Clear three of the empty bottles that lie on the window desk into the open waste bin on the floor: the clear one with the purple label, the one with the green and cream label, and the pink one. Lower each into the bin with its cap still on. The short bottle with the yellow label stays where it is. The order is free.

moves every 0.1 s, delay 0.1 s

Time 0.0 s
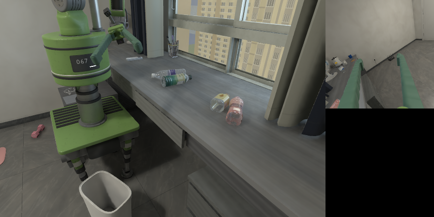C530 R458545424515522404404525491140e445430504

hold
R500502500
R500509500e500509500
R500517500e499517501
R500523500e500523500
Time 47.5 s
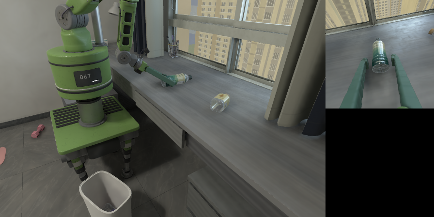C530 R510613535575557534541500409097e459470502

R500500500500500500460
R500500500500500500460
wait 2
R500500500500500500460
R500500500500500500460
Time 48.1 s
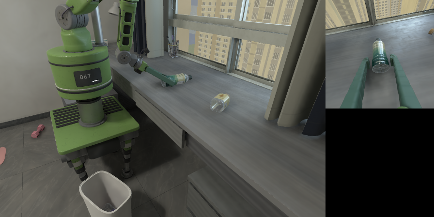C530 R510613535575557534541500409083e459470502

R500500500500500500460
R500500500500500500490
R500500500500500500490
R500499500500500500490
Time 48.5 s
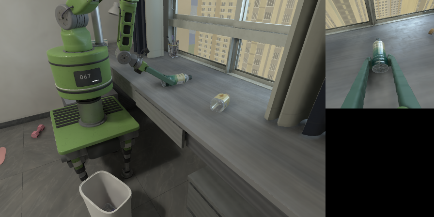C530 R510613535575557534541500409066e459470502

R500493500500500500490
R500484500500500500490
R501474500500500500490
R503466501
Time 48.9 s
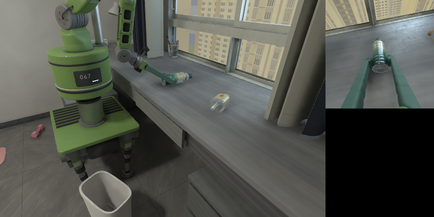C530 R510609535575557534541500409065e457466503

R504462502
R504462502
R504470502
R503479502
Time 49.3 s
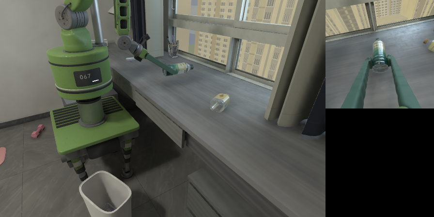C530 R511593536575557533541500409065e446449509

R502489501500500500500
hold
hold
hold
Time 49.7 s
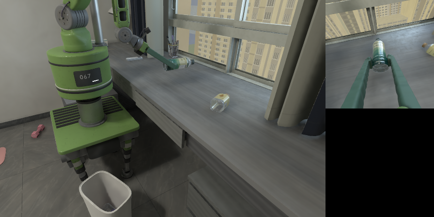C530 R512588536575558534541500409065e441444513

R497498492498500501500
R494495484496501503500
R490491477495501505500
R486490471493502507500
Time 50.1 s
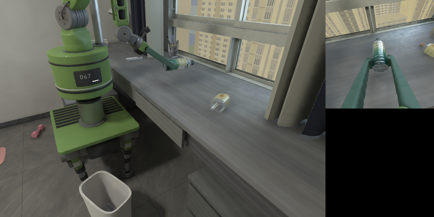C530 R511587533574560532541498409065e438442512

R482488463490503509500
R479486458488503510500
R477487456486504511500
R476489456486504511500
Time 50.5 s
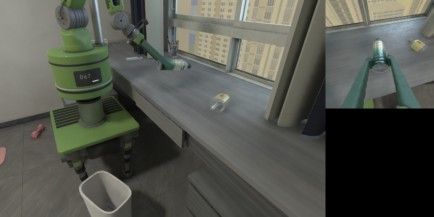C530 R503581517567572521538491408065e421431516

R476491459485504512500
R477492460485505512500
R478494462485505511500
R478496464485505510500
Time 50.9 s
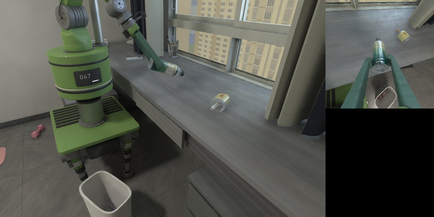C530 R492577499554584501536478409065e407423523

R482498472488504508500
R487500481491503506500
R490501484493502506500
R489502485493502505500
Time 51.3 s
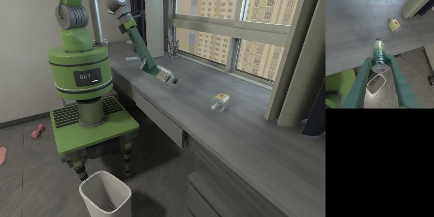C530 R484576486543588483534466412065e403422526

R485504480491503506500
R479507472488504508500
R476512467485504509500
R474516467484504510500
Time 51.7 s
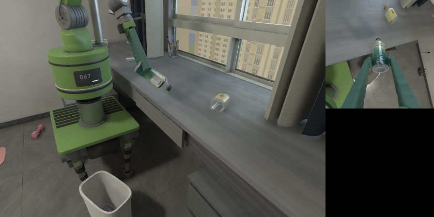C530 R476578477533589470534459416065e405422526

R472522468485503511500
R471527468486502511500
R472532470486501511500
R472535474487501511500
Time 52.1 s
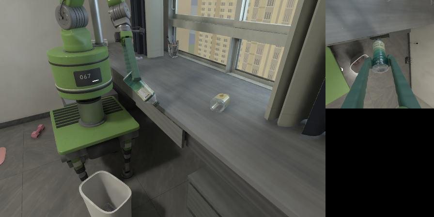C530 R464587462518585450539447424065e418428520

R472538477490500510500
R471540480492500509500
R471541482494500509500
R472542484496499509500
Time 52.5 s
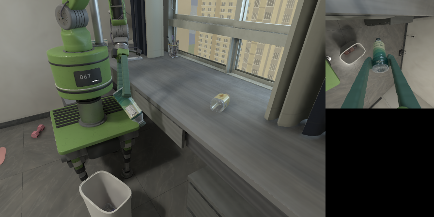C530 R452604452505578437547443433065e438443509

R472543486498499508500
R472544488500499507500
R474544489501499507500
R474544489503499507500
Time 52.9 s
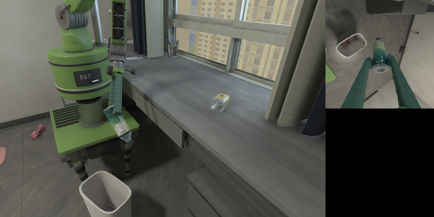C530 R440623445497576435555447436065e451464494

R474544489505499507500
R474544490506499507500
R474544491508500506500
R475544492509500505500
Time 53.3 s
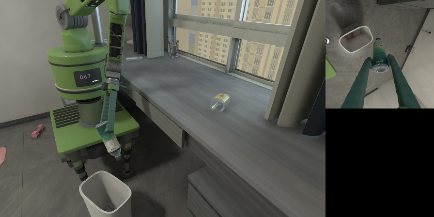C530 R428643440489579439561457433065e451483479

R474544492511500505500
R475544493512500505500
R474544494514500504500
R474544495515500503500
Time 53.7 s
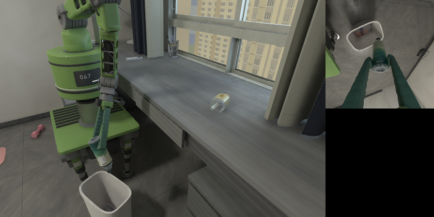C530 R417663437482586452564473428065e443496464

R476541495515501501500
R478536496513501500500
R481530497511500499500
R485524498509499498500
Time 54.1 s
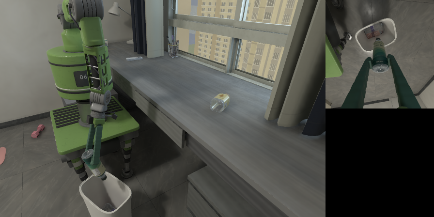C530 R406681435479594472564492423065e427507451

R489518498507500498500
R491514499505500499500
R495508499503500499500
R498503500
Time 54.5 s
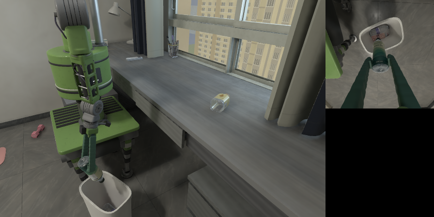C530 R401690434481597483564499423065e417514445

hold
hold
R500506500500499501500
R500514500499499501500
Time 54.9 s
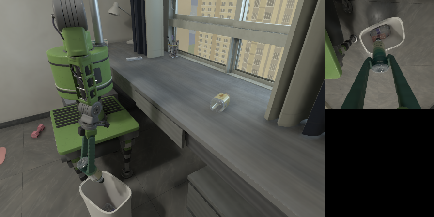C530 R400691434482597484564500423065e416514445

R501522500498499502500
R502528501498498502500
R502535502498497501500
R502541502498496501500
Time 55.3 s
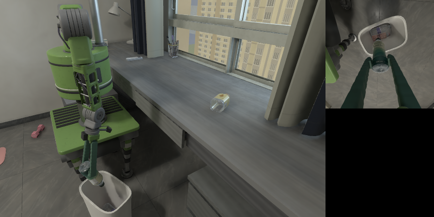C530 R400700434479596483565500424065e419524445

R502543503498495501500
R503543503498495500500
R503543504498496499500
R504544504499495499500
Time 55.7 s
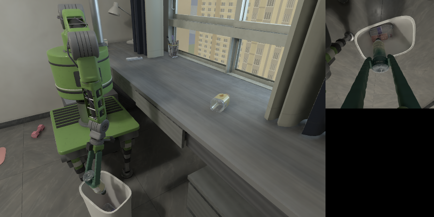C530 R401719436478595479570500429065e421544449

R504544505500494499500
R504542505500495498500
R503538504500496497500
R502534503501496497500
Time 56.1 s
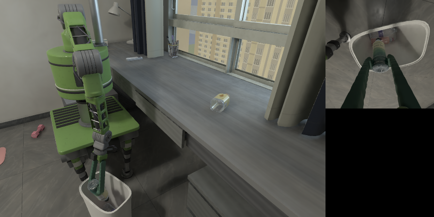C530 R403738438480596478575500434065e420563455

R502528502501496498500
R502523502500496498500
R502517501
R501512501500499499500
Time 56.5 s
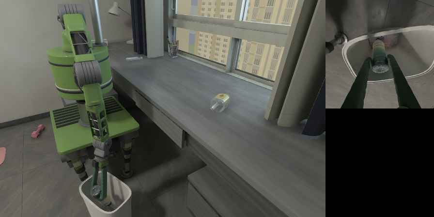C530 R404751439484596478579499438065e415575460

R501506501500499499500
hold
hold
R499500500500500500526
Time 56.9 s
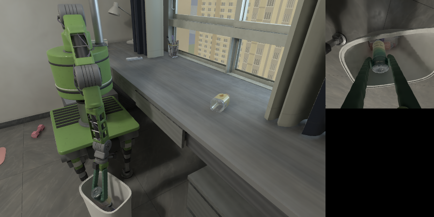C530 R404755440486596477580497440065e414579462

hold
R500500500
hold
hold
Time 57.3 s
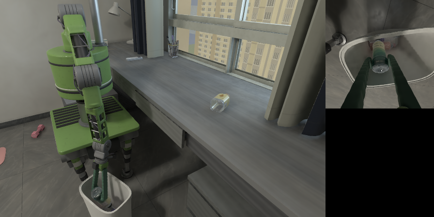C530 R404755439486596477580497440069e414579461

hold
hold
hold
R500499500
R500492499
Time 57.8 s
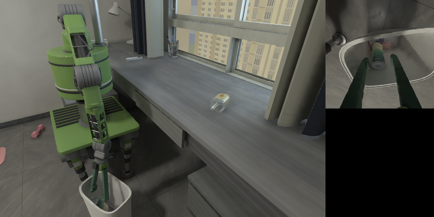C530 R404755439486596477580497440091e414579461

R501484499501500501500
R501475499501500502500
R500467499501501502500
R500457498501501502500
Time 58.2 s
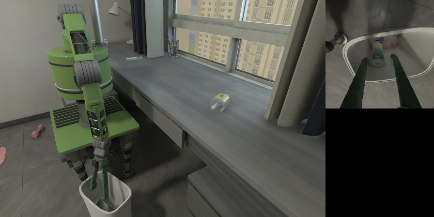C530 R404748439485596478580499440091e416572458

R501451498501500502540
R501448499501500502540
R500449499501500502540
R499454499501500502540
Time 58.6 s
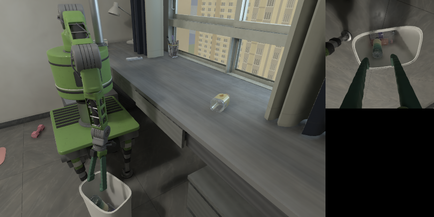C530 R405727438483596478579500439091e421551451

R499460500502501501540
R500467500502501501535
R500473500
R500480501
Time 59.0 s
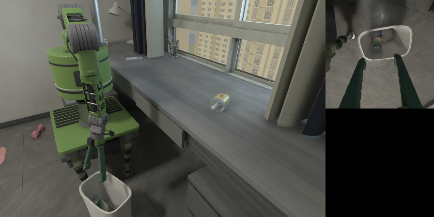C530 R405709438483596480579502439123e422533448

R500486500
R500492500
hold
hold
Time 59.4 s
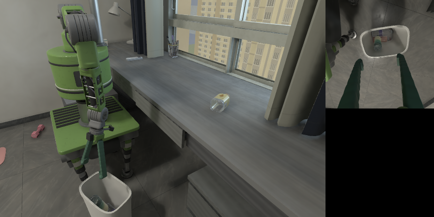C530 R405702438482596480579502439140e423526447

hold
hold
hold
hold
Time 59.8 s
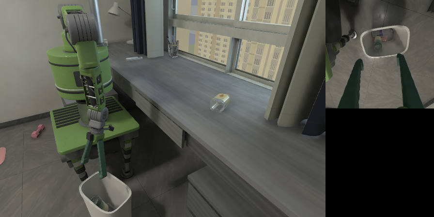C530 R405702438482596480579503439140e423526447

hold
hold
hold
hold
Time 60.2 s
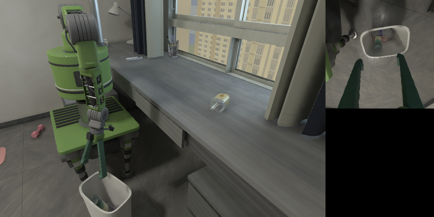C530 R405702438482596480579503439140e423526447

done
